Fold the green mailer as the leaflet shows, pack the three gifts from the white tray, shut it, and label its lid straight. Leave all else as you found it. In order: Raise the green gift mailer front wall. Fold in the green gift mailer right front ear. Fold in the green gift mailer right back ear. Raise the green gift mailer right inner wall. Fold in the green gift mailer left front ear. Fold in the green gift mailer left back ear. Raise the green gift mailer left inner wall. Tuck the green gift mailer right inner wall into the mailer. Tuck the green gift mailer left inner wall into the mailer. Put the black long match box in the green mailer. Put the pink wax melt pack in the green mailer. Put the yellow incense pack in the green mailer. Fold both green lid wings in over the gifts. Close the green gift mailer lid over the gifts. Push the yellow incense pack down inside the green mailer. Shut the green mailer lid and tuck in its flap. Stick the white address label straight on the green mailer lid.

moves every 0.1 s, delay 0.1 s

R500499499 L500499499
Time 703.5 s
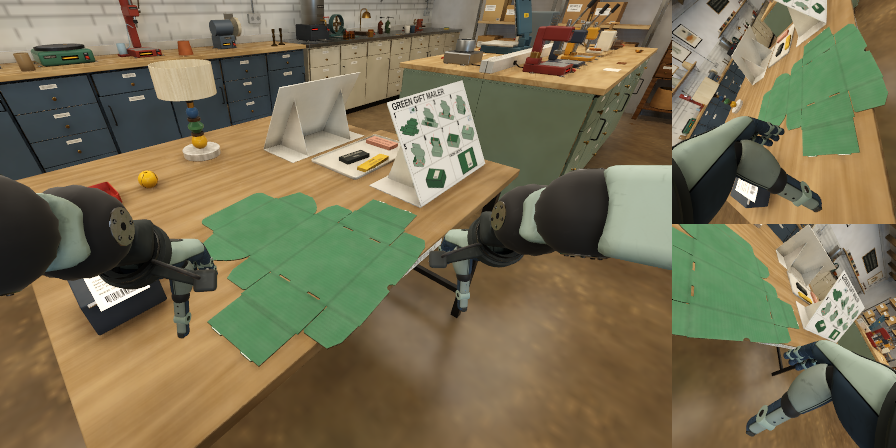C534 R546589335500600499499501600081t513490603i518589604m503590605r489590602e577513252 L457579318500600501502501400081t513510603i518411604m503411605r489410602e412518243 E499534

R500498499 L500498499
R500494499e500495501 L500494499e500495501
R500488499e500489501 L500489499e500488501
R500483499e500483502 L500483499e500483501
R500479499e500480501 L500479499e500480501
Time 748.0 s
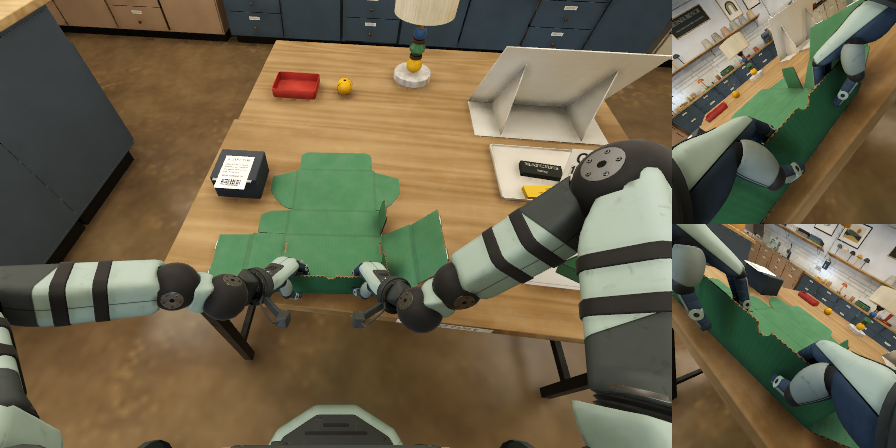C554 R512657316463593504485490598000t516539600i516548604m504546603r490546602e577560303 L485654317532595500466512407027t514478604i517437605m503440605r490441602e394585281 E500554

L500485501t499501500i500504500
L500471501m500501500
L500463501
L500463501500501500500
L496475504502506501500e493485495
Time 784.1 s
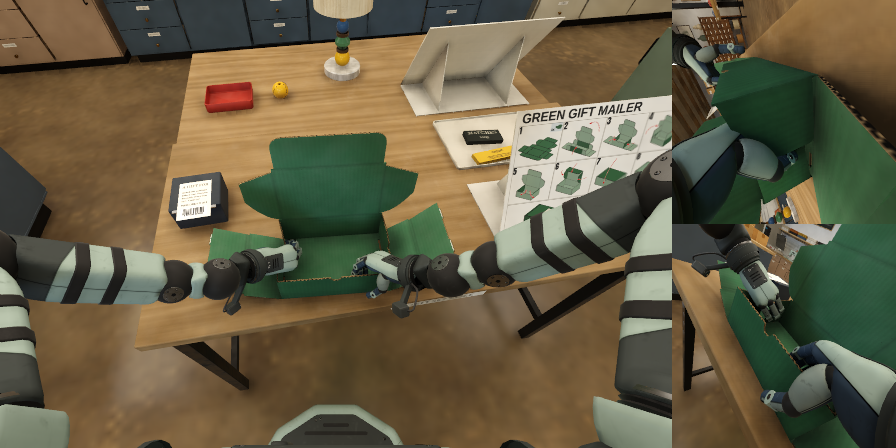C554 R516650317465593487444490582034t514517604i518564605m503562605r490562602e589552295 L474656339494566575400498495000t516461601i519452605m504454604r490456602e399576287 E500554

R500457499m500501500
R505455501502498501500
R511453503505495503500
R521457505507493504500
R531466508507493504500
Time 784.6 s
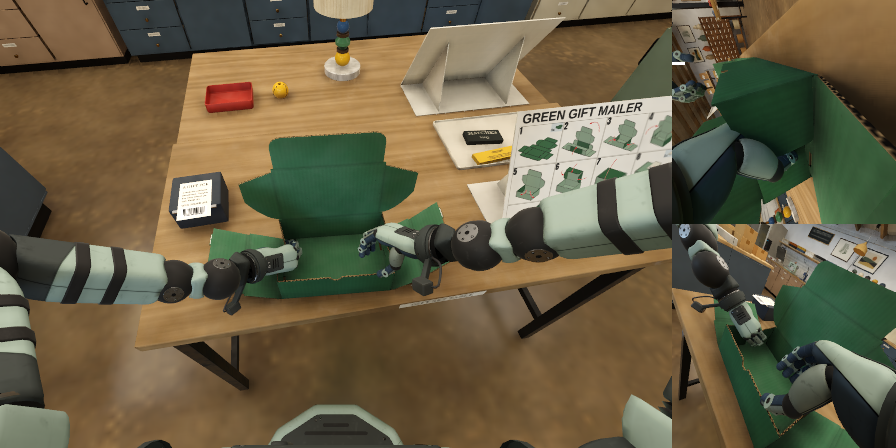C554 R521626318462592491440483578035t513515604i518563605m503563605r490564602e597535281 L474656339494566575400498495000t516461601i519452605m504454604r490456602e400576287 E500554

R540479511507493504500
R546491514508493504500
R550499514508493504500
R550501514507493504500
R549501514507493504500
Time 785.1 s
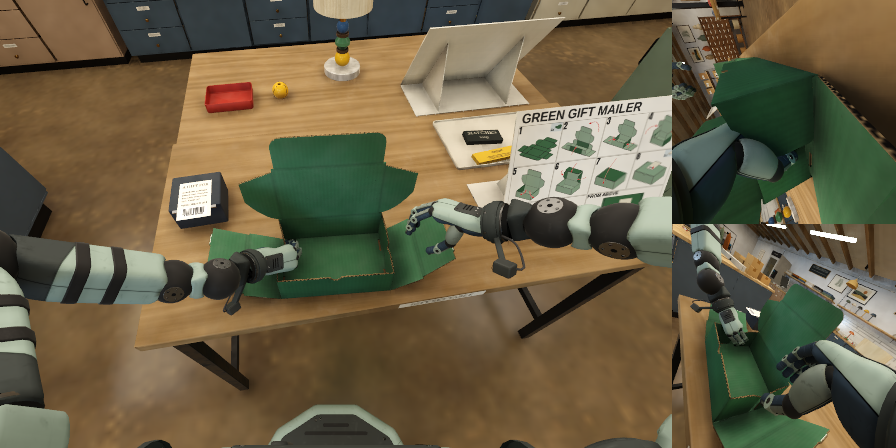C554 R543621325456590498433469568035t513515604i518563605m503563605r490564602e610539268 L474656339494566575400498495000t516461601i519452605m504454604r490456602e399576287 E500554

R549502514507493504500
R547508514507493504500
R544515513507493504500
R530529509507493504500
R514542505507494504500
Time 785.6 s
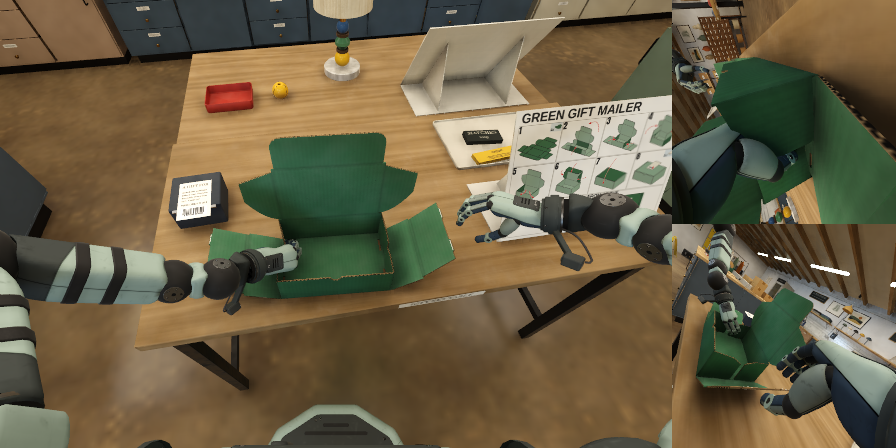C554 R567625333449586504428455553035t513515604i518563605m503563605r490564602e618551264 L474656339494566575400498495000t516461601i519452605m504454604r490456602e399576287 E500554

R503550502508494504500
R499550500508494503500
R498536498505496502500
R498515498502498501500
R498502499
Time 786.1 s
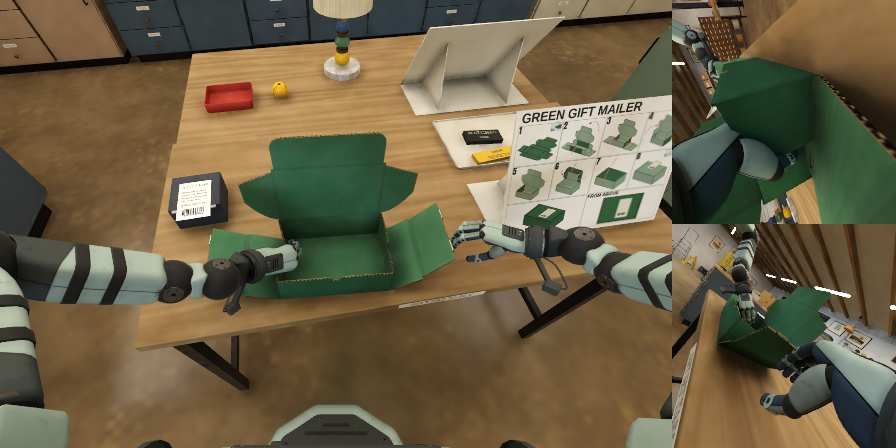C554 R569647333444582508427446540035t513515604i518563605m503563605r490564602e616573273 L474656339494566575400498495000t516461601i519452605m504454604r490456602e399576287 E500554

hold
hold
hold
hold
R497499499
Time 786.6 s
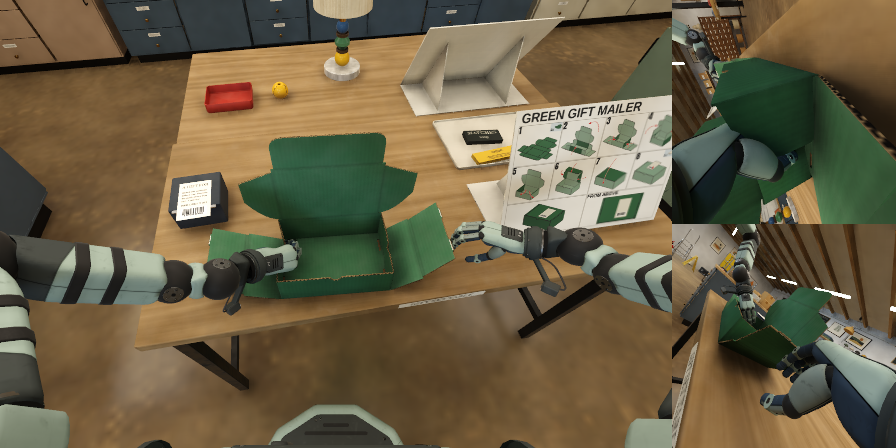C554 R569647333444582509426445540035t513515604i518563605m503563605r490564602e616574274 L474656339494566575400498495000t516461601i519452605m504454604r490456602e399576287 E500554

hold
hold
hold
R488501505502500497500
R476500508505499495500
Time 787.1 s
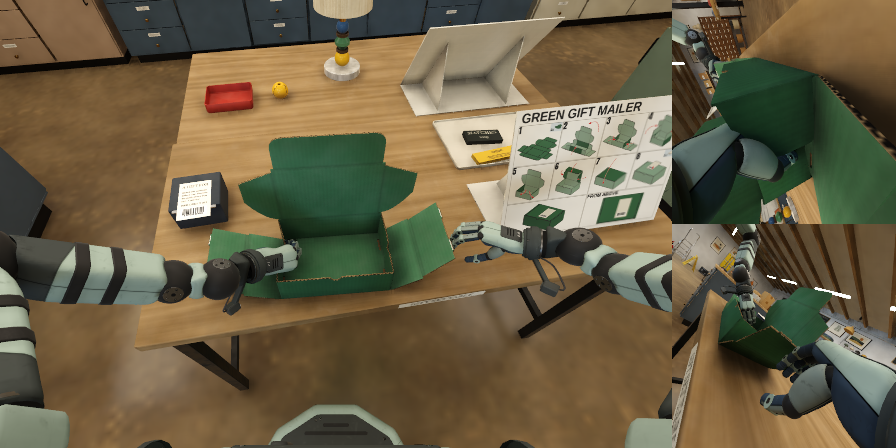C554 R567647334445583509426446540035t513515604i518563605m503563605r490564602e615573275 L474656339494566575400498494000t516461601i519452605m504454604r490456602e399576287 E500554

R465489506507494496500
R460478501508489497500
R457474499509486497500
R457477499509486498500e485482514
R458484499509486498500 L497509499
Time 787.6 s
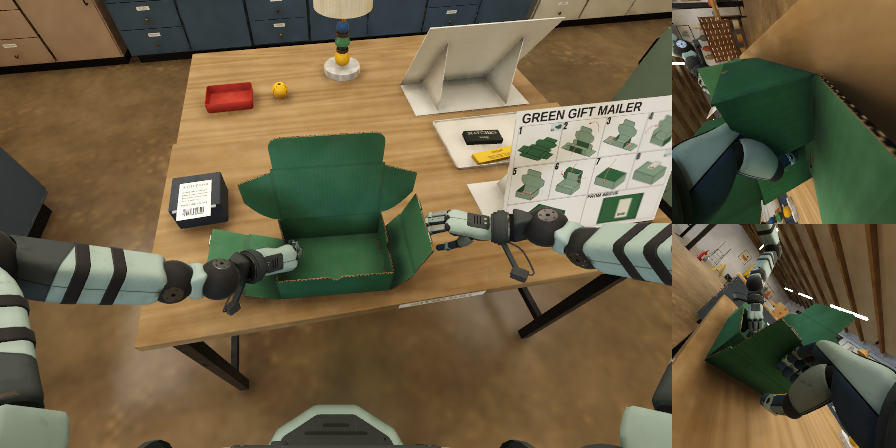C554 R547639335447584512417446517035t513515604i518563605m503563605r490564602e608564283 L474656339494566575400498495000t516461601i519452605m504454604r490456602e399576287 E500554

R459492499508487498500
R464500498505491498500
R470505498503495497500
R476511498502498494500
R479516498503498491500
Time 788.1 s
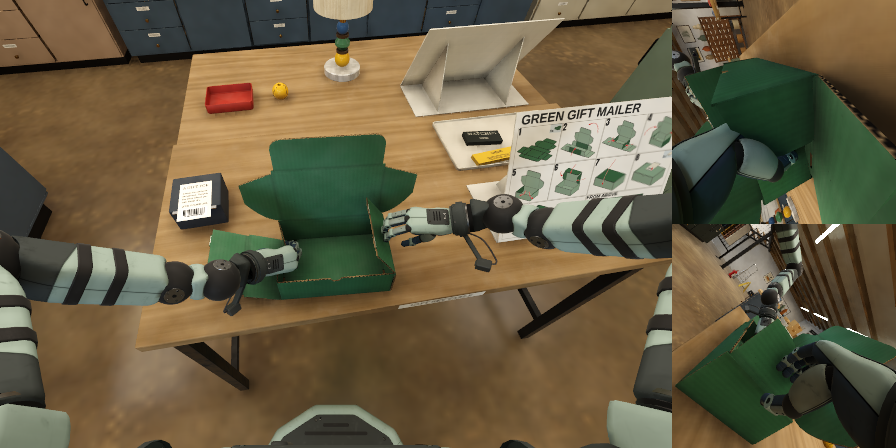C554 R530639335451586512413450500034t513515604i518561605m503563605r490564602e598561291 L474657339494566575400498495000t516461601i519452605m504454604r490456602e399577287 E500554

R483519498503499488500i500502501
R487519499503500484500i500504501
R492520499502501481500
R495522499502500480500i500499500m500498500r500499500
R497524500502499481500t501508500i500496500r500495500
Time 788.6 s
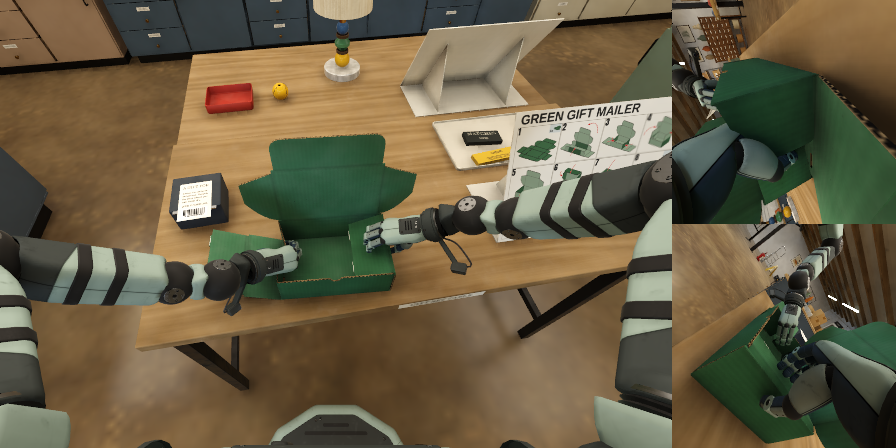C554 R525649335476596516403476497038t512513604i518565605m503564605r490564602e586554297 L474657339494566575400498494000t516461601i519452605m504454604r490456602e400577288 E500554

R499523500502499482500t501509499i500496499
R501521500502499483500i500496499r500496500
R502518500502499485500t501509499i500496500m500497500r500497500
R502512501501499490500t501508499i500496500m500497499
R501506502t501509498i500495499m500497499
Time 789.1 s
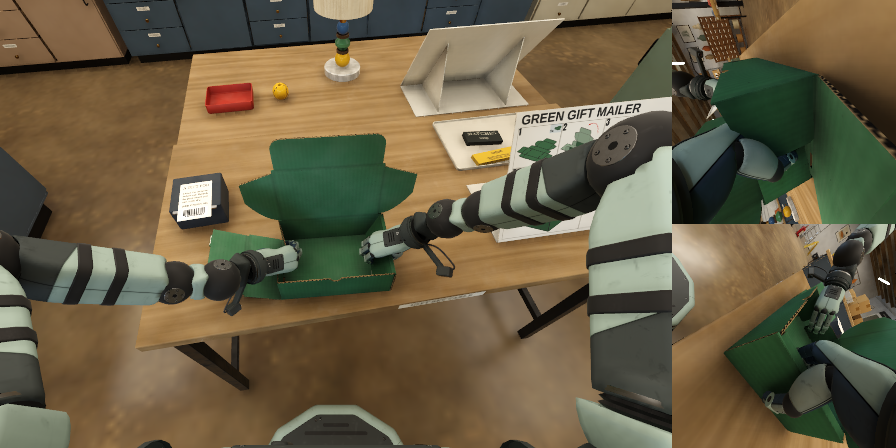C554 R526658335500598520400502494029t512519604i517560605m503560605r490558602e575551300 L474657339494566575400498494000t516461601i519452605m504454604r490456602e400577288 E500554

Rt501510498i500494499m500497499r500498500
Rt500510498i500494499m500497500
R499501502500500499500t500510498
Rt500512498i500494499m500497500r500498500
R498501502t501513497i500494499m500497499
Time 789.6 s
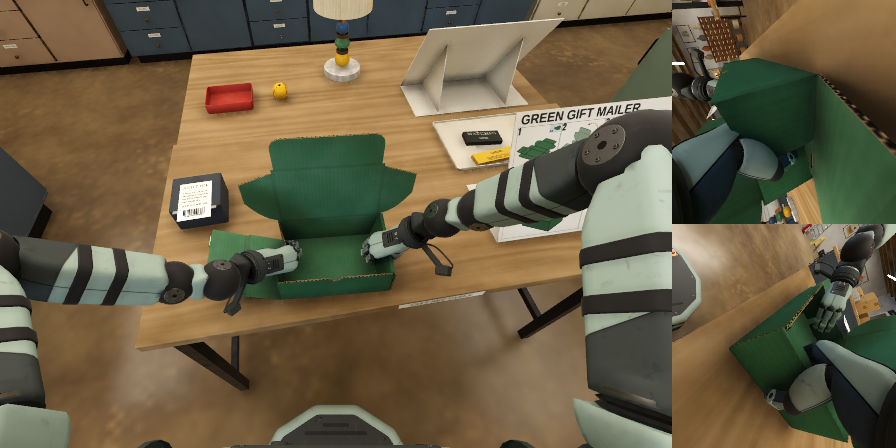C554 R527659335503598520400505493020t513523603i518555604m503556604r490555602e572551301 L474657339494566575400498494000t516461601i519452605m504454604r490456602e400577288 E500554

R498501502t501514496i500493498m500496499r500498500
Rt501515495i499493498m500496499r500498499
R497500502500499500500t501516495r500498499
R496500502t501516495i500494499m500497500
R496500502t502517495i500494499
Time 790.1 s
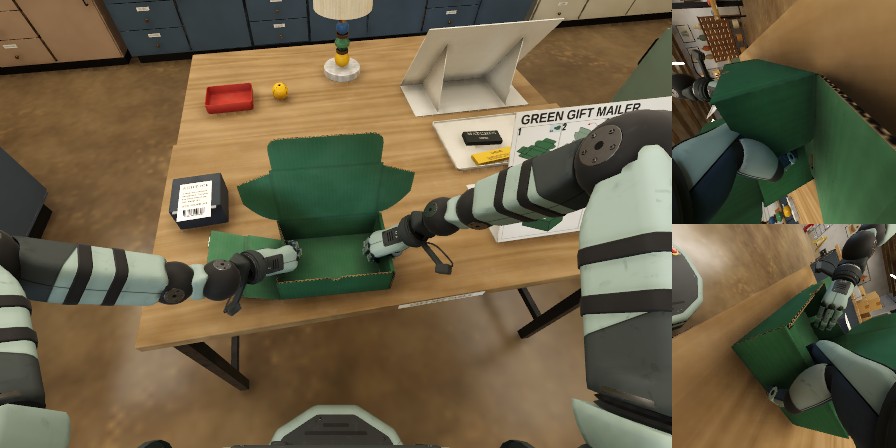C554 R527660336504598520400506493011t513528603i517550604m503551603r490553601e572551301 L474657339494566575400498494000t516461601i519452605m504454604r490457602e399577287 E500554

R496500501t502518494i500493498m500497499r500499500
Rt502519493i500493498m500496499
R496500500500500500500t502520492i500493497m500496499
Rt502521491i500493497r500499500
R496500500t502522491i499492497m500496499
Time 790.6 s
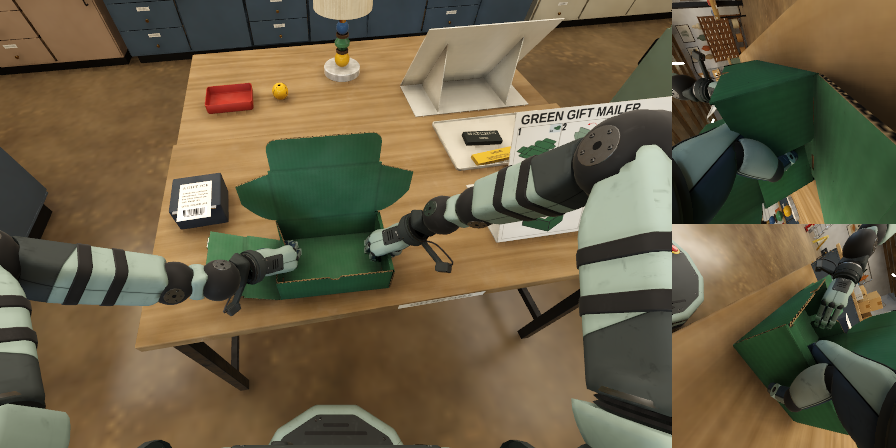C554 R528660337505598520400506493005t513530603i518547603m503548603r490552601e571551301 L474657339494566575400498494000t516461601i519452605m504454604r490457602e399577287 E500554

Rt502523490i499491497r500499500
R497500500500500500500t503524489m501495498r500498500
R497500500i499490496
R497500500500500499500t503525488i499489495m501494497r500498500
R498499500t503525487i500488495r500498500
Rt503526487m500493497r500497499
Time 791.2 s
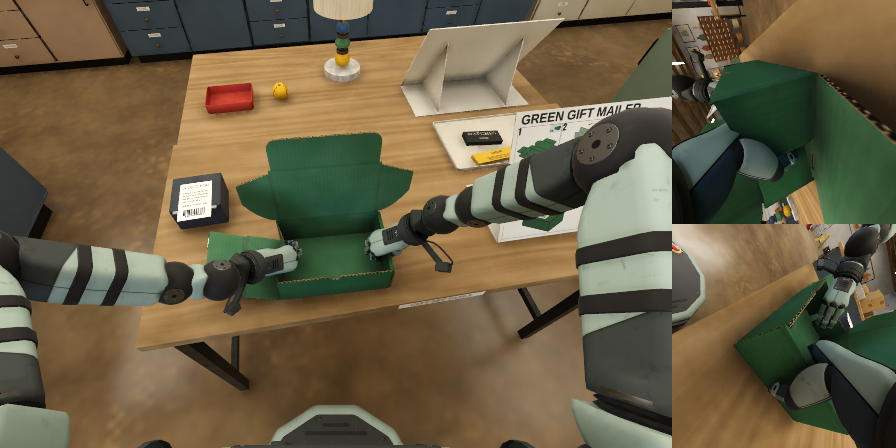C554 R528659337506598520401508493004t512531603i517547604m504548604r490549601e571550301 L474657339494566575400498494000t516461601i519452605m504454604r490457602e400577287 E500554

R499499500500500500500t504527486i500487494m500493496
hold
R499499500500500499500t504528485m500492496r500497499
Rt504529484i498486493
Rt504532482i498483492m500489495
hold
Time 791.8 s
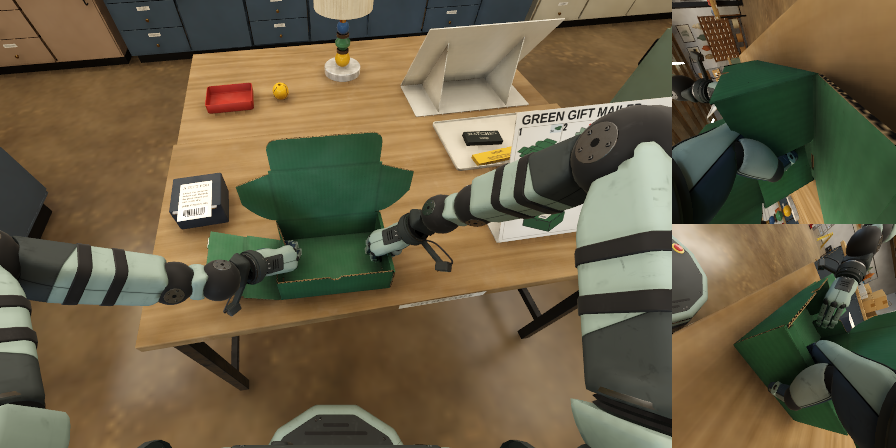C554 R528659337507598520401509493004t512532603i516547604m503548603r489549601e570550301 L474656339494566575400498494000t516461601i519452605m504454604r490457602e400577287 E500554

hold
R500502501499499505500 L498508499t500487494i498511496m500504498r500502499
R501505502499497509500t503526488i497488495m501491496r501497499 L498506499t501500500i500501500m500501500r500500501
R501507503499496510500 L499505499t500501500i501500500m500499500r500499500
R501508504499496509500t503529485i498486494m501490495 L500504500i501500500
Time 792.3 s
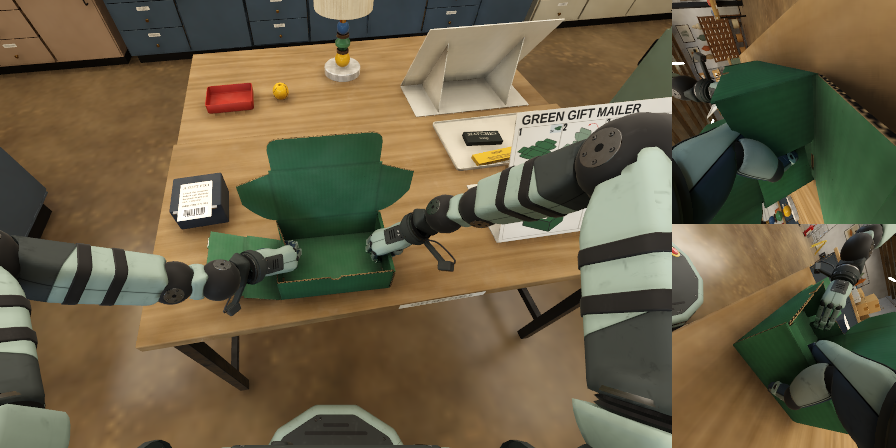C554 R528659337499598519401500490004t513531603i518547604m503548604r490549601e575554302 L474656339494566575400497494000t517463602i518451606m504453605r490456603e400577288 E500554

R501509503499498506500t504531482i499483492m501489494r500496499 L500503500t500500499i500499499m500499499r500499499
Rt505532481i498482491m501491496r500497499 L500502500501500500500m500498500r500498500
L498500501497497500500t500504500i500495499m500495500r500494500
Rr501496499 L497499501494494499500t498513502i500491500m500491501r500492500e499497499
Re503509501 L496497501492492498500t497520503i499488500m500488501r500489500
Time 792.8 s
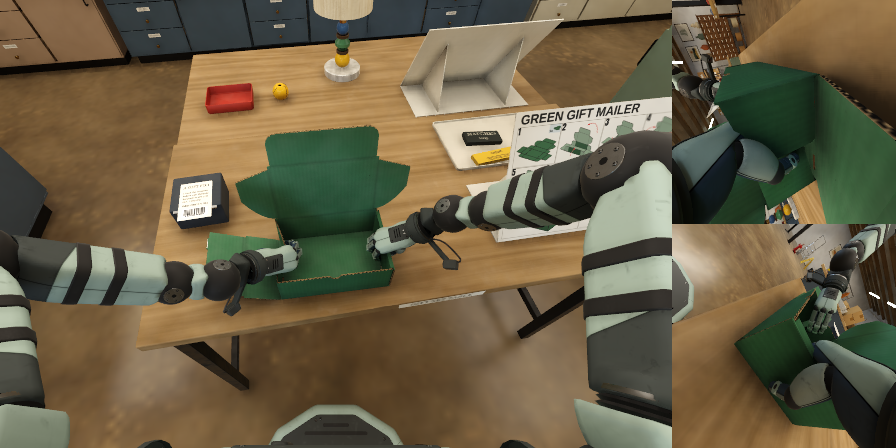C554 R528660338491598519401493487003t513532603i520547604m502548604r490549601e577557302 L474656339492567574400497493003t516465601i519449605m504451604r490454602e400576288 E500554

L496494501491492497500t497521502i499489500m500487501r500486501
L497480499488495493500t498514501i499491500m500489500
L497465498486498490500r500489500
L496459497485500489500
L495458496485501488500t500496500i500502500m499502500r500500499
